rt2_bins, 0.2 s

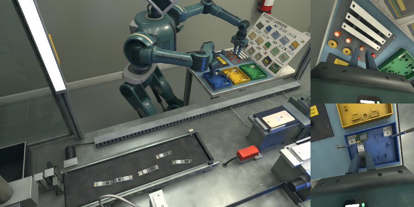R 383 133 31, 24 23 -94, 71 -71 1, 19. L 476 454 22, 1 -1 -100, 91 -42 1, 20. Base. Camera 555 -1099 894, -31 65 -69, 90 43 -1

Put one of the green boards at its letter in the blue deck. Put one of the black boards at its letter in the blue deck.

0 129 127 121 130 127 129 225 128 128 128 128 128 128 208 128 128 128
